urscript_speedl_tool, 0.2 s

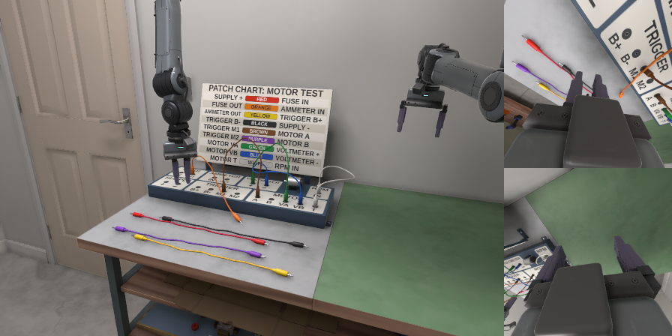R 510 231 979, -2 100 2, 86 2 -51, 94. L -211 381 933, 1 100 -3, 95 0 32, 22. Base. Camera 1353, 0 34 94, 100 -1 0

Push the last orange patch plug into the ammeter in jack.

speedl(in_tool([0.000, 0.000, 0.000, 0.00, 0.00, 0.00]), a=5) # right
rq_move(0) # right
speedl(in_tool([-0.108, 0.140, -0.025, -0.09, -0.84, -0.57]), a=5) # left
rq_move(194) # left
set_base([0.000, 0.000, 0.00])
